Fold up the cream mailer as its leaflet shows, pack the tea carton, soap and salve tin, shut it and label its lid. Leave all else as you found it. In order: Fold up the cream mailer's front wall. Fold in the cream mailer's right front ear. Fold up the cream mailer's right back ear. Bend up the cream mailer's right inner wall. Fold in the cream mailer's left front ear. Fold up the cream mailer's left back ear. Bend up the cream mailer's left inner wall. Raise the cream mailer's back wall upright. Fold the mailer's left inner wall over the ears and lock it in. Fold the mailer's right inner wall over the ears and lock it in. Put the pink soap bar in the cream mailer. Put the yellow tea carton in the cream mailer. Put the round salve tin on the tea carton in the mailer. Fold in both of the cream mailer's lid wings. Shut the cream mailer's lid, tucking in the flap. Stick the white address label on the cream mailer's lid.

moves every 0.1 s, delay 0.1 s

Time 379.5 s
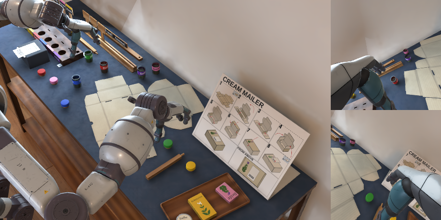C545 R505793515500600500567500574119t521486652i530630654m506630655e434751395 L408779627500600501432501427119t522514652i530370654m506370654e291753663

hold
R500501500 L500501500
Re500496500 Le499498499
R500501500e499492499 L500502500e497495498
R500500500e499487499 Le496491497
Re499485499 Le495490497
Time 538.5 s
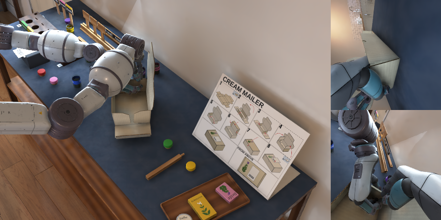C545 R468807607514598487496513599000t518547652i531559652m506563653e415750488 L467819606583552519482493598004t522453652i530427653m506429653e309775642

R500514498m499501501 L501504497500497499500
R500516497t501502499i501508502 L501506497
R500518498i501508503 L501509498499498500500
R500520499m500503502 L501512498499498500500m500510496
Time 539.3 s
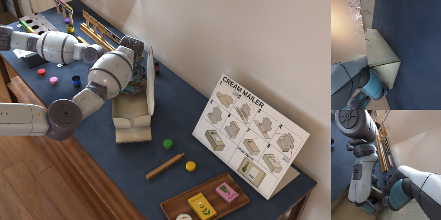C545 R468808606515598488496512599000t517544652i530555650m506559651e414751488 L467820605582553522478494597004t518453651i530428652m506428654e310775641

L502515500500500498500
Rt501503499
Ri502513505
L502514500
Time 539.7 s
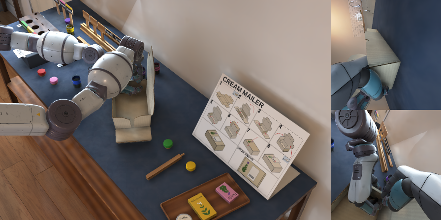C545 R468808606515598488496512599000t517544652i530554650m506558651e414751488 L467820605582554522478494597004t517453651i529429652m506428654e310775641

Lt505483494i500507498m500506498
Lt502494498i500502499m500502499
Lt500501500i500499500m500499500
hold
Ri503514505 Lt501500500i500499500m500499500
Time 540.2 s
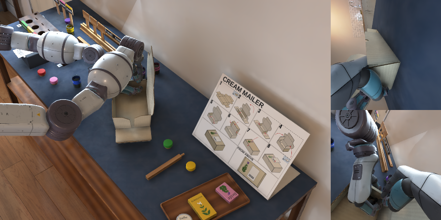C545 R468808606515598488496512599000t517544652i530554649m506558651e415751488 L467821605581555522478494597007t516455652i529427652m506427654e310775642

Lt501500500i500499500m500499500
Rt501502500i503514506 Lt501501500i500498500m500498500
R500520500
hold
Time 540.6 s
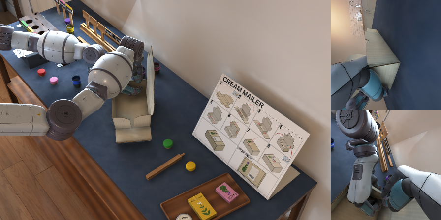C545 R468808606515598488496512599000t517543652i530554649m506558650e415751488 L467821605580556522478494597010t517456652i529426652m506425654e310775642

hold
Li500501500
R501521500 L503512500i500502500
R501522500 L503513500i500503500
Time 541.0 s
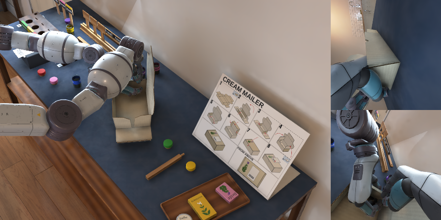C545 R467808606515598488496512599000t517543652i530554649m506558650e415751487 L467821605580556522478494597011t517457652i529426652m506424654e310775642

R501524500 L503514500t501500499i500503500
R501525500 L503515500
hold
Lt500499500
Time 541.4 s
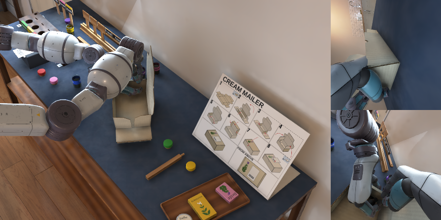C545 R467808606516598489496512599000t517543652i530554649m506557650e414751488 L467821605580556522478494597010t518457651i529428653m506424654e311775641

Lt500498500i500501499
hold
Li500502500
Li500502500
R501524500 Lt500500501i500500499m500498500
R501526500t501502499 Lt502505501i501496500m500496500
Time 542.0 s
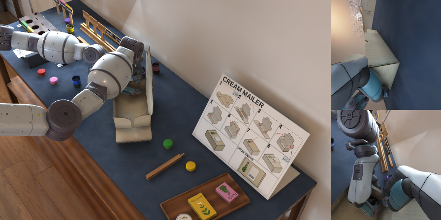C545 R467809607516598489496512599000t517543652i530554649m506557650e414751488 L467822605580556521478494597010t518457651i529429652m506424654e311775641

R502527500i503515506 Lt503506501i501492501
R502527499 Lt504507501i501493502
R502525499 Lt504505501i500495502m500498500
R501515499 L501508499501502496500t503507501i500492502m500496500
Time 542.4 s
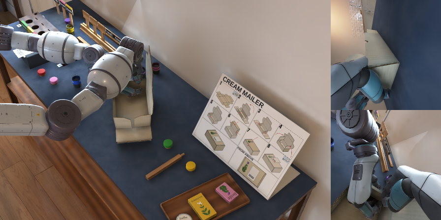C545 R467809607516598489496512599000t517542652i530553649m506557650e414751488 L467821605580556521478494597022t521464653i530423653m506420654e311775641

R501503498e503497495 L499502498501504498500i501491502
R500489496e506492490 L499497498501505500500t501504501i501491502
R499476493e507489488 L499492498500505503500t500502500i501490502
R498478494t502511497i500501500m500498499 L499492498t499500499i501492501
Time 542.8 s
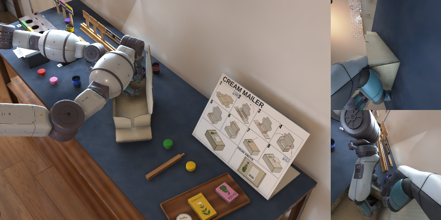C545 R468806606515598487496513599000t518544651i533565654m506563654e416750486 L466821605579558518483493598034t523471654i530416655m506417654e310774643

Rt503522493i498487495m500494497 L499495499500502501500t498497499i500501499
Rt504525491i498484493m500493496 Li500504499
Rt503517494i499490496m501494497
Rt502508497i498496498m501496498 Li500502500
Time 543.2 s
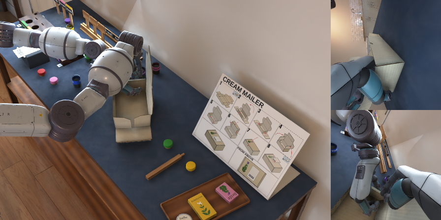C545 R467801604515598488496513599000t519555649i534560652m505562653e417748484 L466818604579560516486493599032t522468653i530415655m506417654e312772643

Rt501500500i497501501m500499500 Lt500499500
Rt500493502i498505502m499501500
Rt500493502i499504502 L499503500
R499503500i500503501m500501500
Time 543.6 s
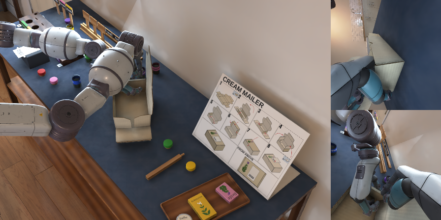C545 R467801604514598487496513599000t519551650i532564654m505563654e417748484 L466818604579559516486493599030t522468653i530416655m506417654e312772643

R499503500t501502500i500498499m500499500
Rt502515495i499490495m501495498
Rt504524491i498484493m501492496
Rt503519493i498488495m501494497
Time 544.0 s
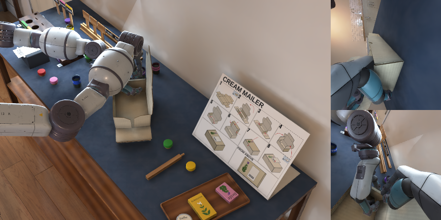C545 R467801604514598487496513599000t520552650i532562653m506562653e417748484 L466819605579560516485493599030t522467653i530416655m506417654e312772643

Rt502510496i498494497m500497498
R497498487500500499500t501506497i498497498m500499499
R492490463500499498500t500495500i499505501m500507501
R491486442500499498500t500483502i500516502m500512501
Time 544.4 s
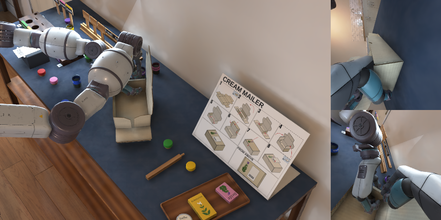C545 R466800601516598487496514599000t520553650i532564653m505563653e417748482 L466819605579560516485493599030t522467653i530416655m506417654e312772643

R491487434t500479503i501516502m499518502e506505430
R494492433i500514501m500513501e503503433 L497500497499500506500t500504500i500496500m500496500
R498496434t500493501i499507500e499501436 L493500497497499516500t500506500i500494500m500494500
R502501434501499502500t501499501i498503500e495503437 L490498497495499524500
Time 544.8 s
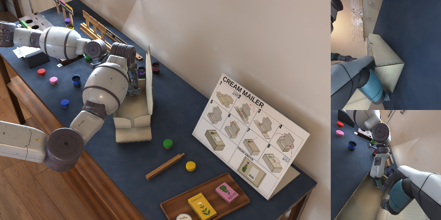C545 R464795575518598488496513599027t520533653i532581655m505581655e420750455 L465819604576564515486493599034t522469653i530414655m506414654e312772643

R504503433502499503500i499500500 L489499495495500528500
R506507431506498503500t501501500i499499500 L489500494495500530500
R507509431510498503500 L489499493495500530500
R508512430515497503500 L489498495495499529500
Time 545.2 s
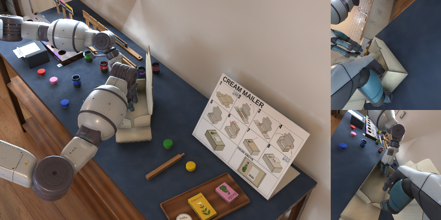C545 R465796549516599494493507600028t521533653i531582655m505582655e417752429 L459819602546588511487495599042t522473653i530411655m506411654e323764643

R509515431519496503500t500501500e464514429 L489500494495500529500e539482485
R508513445517497502500t501501500i499499499 L492503496496500523500
R505508470510499501500 L496508498498500513500
L498514499
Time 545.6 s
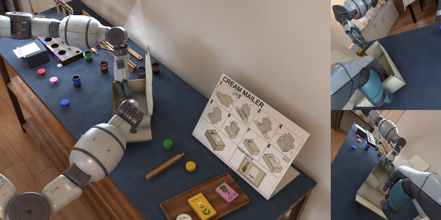C545 R469800525513598517489484598027t521534653i530581654m505582655e404757401 L454820600514599505489497599042t521474653i530411655m506411654e337758638

L499516501
L499513501
L499513501
hold
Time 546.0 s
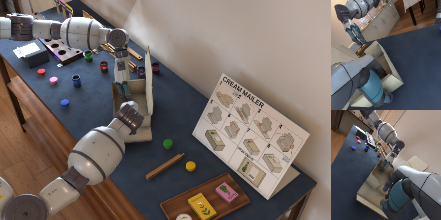C545 R468800525513597518489483598026t521534653i529581654m505582655e403758399 L454822600513599503489498599042t521474653i529411654m506411654e338758636

L500512502502500501500
hold
hold
Lt500498500i501498502
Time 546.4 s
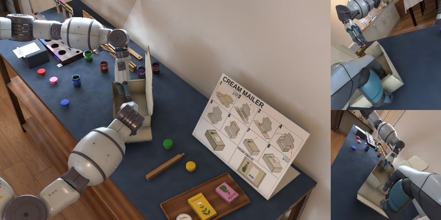C545 R468801525513598518489483598026t521534653i529581654m505582655e403758399 L454822600512599503489499599042t521474653i529412654m506411654e339759636

hold
R503500502
R503499502
Lt500498500i501497501
hold
R502501501 Lt500498500i501497501
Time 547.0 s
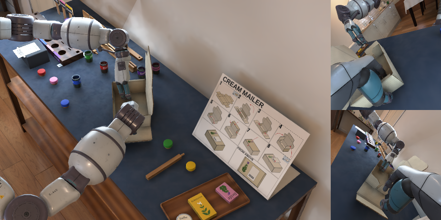C545 R469800525513598518489483598026t521534653i529581654m505582655e403758400 L454822600512599502488499599042t521474653i530412655m506411654e339759636

hold
R502505495506499502500e494501491 Li501496501
R503513482518498503500e478514478 Lt500498500
R505520470528499504500e463531474
R506523466533500504500e456545482
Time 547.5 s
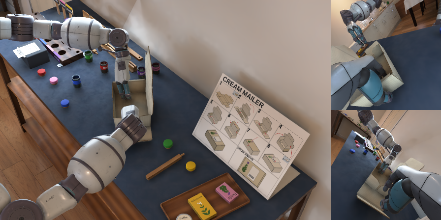C545 R469803522510594533488468594026t521535653i529581654m505582655e400760396 L454822600512599502488499599041t522473654i530411655m506411654e338759636

R507522468533500503500i500501500m500498499
R505526483524500502500t500503500i500498500m500495499 Lt499498499
R502528504t500504501i500497501m500494500
R500526520503500500500t500504500 Li501495501
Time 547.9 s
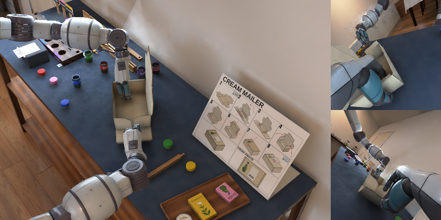C545 R470811513506575565490435576023t522536653i529580654m505578654e384778393 L454822600512599503488499599042t521473653i530412655m506411654e338759636

R500524522t500505500i500495500m500497500
R500518515t500505500i500493500m500495500e501506511
R500509506t500504500i500494500m500495500 Lt500499500
R501502501t500505500i500494500m500495500
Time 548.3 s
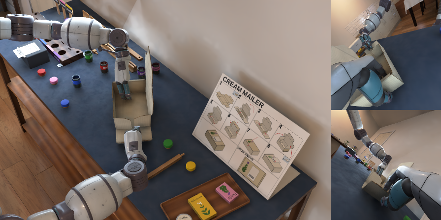C545 R470819520506575566490435575011t522542653i529574655m505573655e384784400 L454822600512599502488499599041t521473653i530411655m506411654e338759636

Rt500505500i500493500m500494500
Rt500505500i500493500m500494500 Lt500499500
Rt500505500
R501496504493500500500t500507498i500494498m501498499
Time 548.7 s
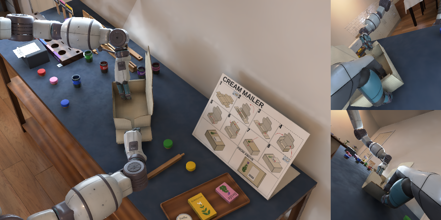C545 R469819520506575566490435575000t522546654i529567656m505567655e384783400 L454822600512599503488499599042t521473653i530411654m506411654e338759636

R500490510485500499500t501517494i500489495m501495497
R500483515479500498500t503527489i499483492m501492495
R499483516476500498500t503527488i499482492m501491495
R499483517474500497500t503528488i499481492m501490495
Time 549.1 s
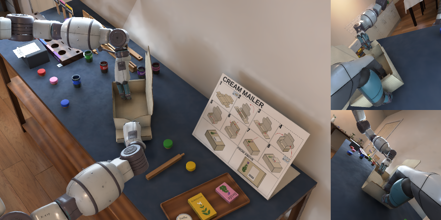C545 R469815523508587549489452587000t521548653i529565655m506566655e390775398 L454822600512599503488499599042t521473653i530411654m506411654e338759636

R499484519474500497500
R499483521473500497500t504527489
R499482523473500497500e537464532 L499513501
R499482527473500497500 Lt501499500
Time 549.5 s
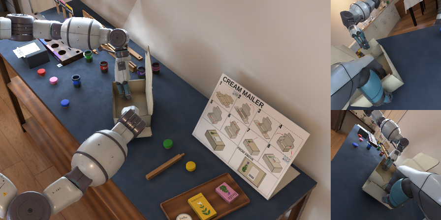C545 R468809529512598514487487598000t520548653i525565655m507566654e404759403 L454822600512599503488499599042t521473653i530411654m506411654e339759636

R498482530472501497500
R498484534472501497500
R497486537472500497500
R496491540474500497500 Lt500499500
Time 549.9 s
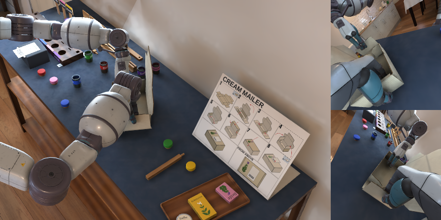C545 R467802540517596477488526596000t520548653i525565654m507566654e418747423 L454822600512599503488499599042t522473653i530411654m506411654e338759636

R496494543476500497500 Li501495502
R496499545481500498500i504480491m500490495e510483573
R495503546488500499500e504489565 Lt500499500
R496506534494500500500e500496543
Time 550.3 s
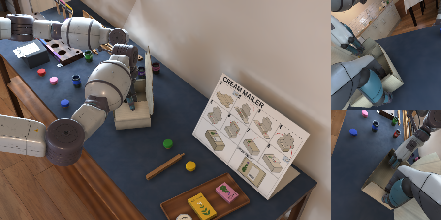C545 R465799555520584449490554584000t520548653i525565654m506566654e425739453 L454822600512599503488499599042t521473653i530411655m506411654e339759636

R499504517e499499519
R502501494502499500500e500501489
R503496476505499500500e501502466 Li501494501
R505497463510500502500e498507445
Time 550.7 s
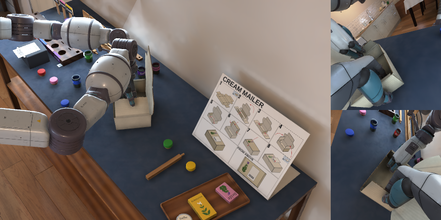C545 R465800558521582447490556582000t520548653i525565654m506566655e425737462 L454822600512599502489499599042t522473653i530412655m506411654e338759636

R506501459516500503500e494513434
R506504461521500503500e488518429
R506507464523500503500t505525490i503481492m500491496e483520431
R505505475517500503500t502512496i502491497m500496498 Li501494501
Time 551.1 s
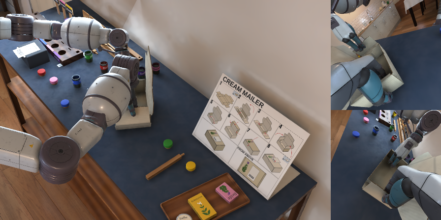C545 R466800544519593467488535593000t520548653i525565654m506566654e423741438 L454822600512599502488499599042t521473653i530411655m506411654e338759636

R503503489t501500500i501500500m501500500 Lt499500500
R501501500502500500500t500499500i500501500m501501500 Lt499500500
Rm500501500 Li501493501
Ri499501500m500501500 Lt500499500
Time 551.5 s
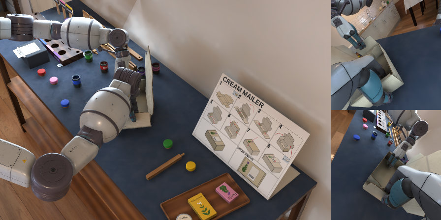C545 R467801540517596478488524596001t520545654i525567655m506567655e419745425 L454822600512599502488499599042t521474653i530411655m506411654e338759636

Rt500500499i500502500m500502500
R502502500t500495499i500507499m500507499 Lt501500500
Rt501492500i501513500m500509500
Rt501494500i503508500
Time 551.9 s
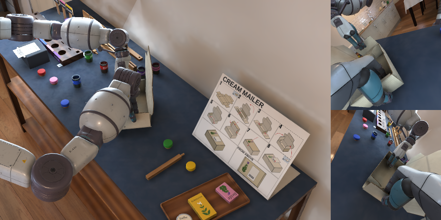C545 R467801539517596478488524596008t520543653i525571654m506572654e419745425 L454822600512599503488499599042t521474653i530411654m506411654e338759636

R501501501t501498500i503502500m500502500
R501488503t501498500i503501500m500502500
R501470506501500501500t500499500i502501500
R501469506502500501500
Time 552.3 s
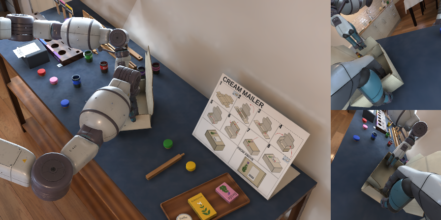C545 R467797540517596478488524596019t521538653i529578654m506577655e419745425 L454822600512599503488499599042t521474653i530411654m506411654e338759636

R501485503
hold
hold
hold
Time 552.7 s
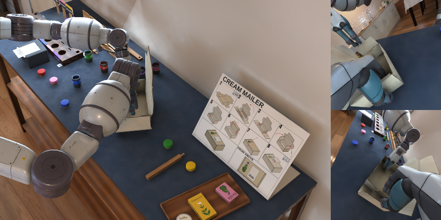C545 R467791541517597480488522597020t521538653i530578654m506578655e420742426 L454822600512599503488499599042t522474653i530411654m506411654e338759636

hold
R510504489513500493500t500497500i500503500m500503500
R518507476526500487500t500494500i500506500m500507500
R522510460533500486500t500491500i500509500m500509500e458527421
R520510458535500489500t500489500i500510500m500510500e454526428
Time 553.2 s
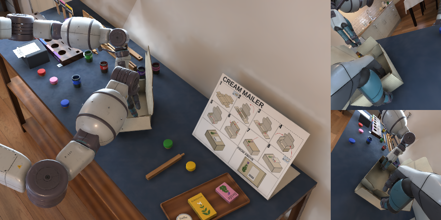C545 R470792538525597496489507599026t521535653i530581654m506581655e415746414 L454822600512599502489499599043t522474653i530410654m506411654e338758636

R515514465533500494500t500491500i500509500m500509500
R509520475530500498500
R507523483527500500500 Lt500499500
R506530488526501502500e464549497
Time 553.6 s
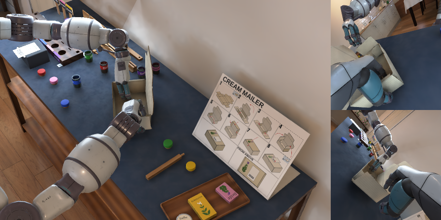C545 R476796526533587538487465593048t521524653i530593654m506593655e398758392 L454822600513599503488499599042t522474653i530411654m506411654e338759636

R504534493525501502500
R503532501521501502500
R500521516513501501500
R499509529e500515521
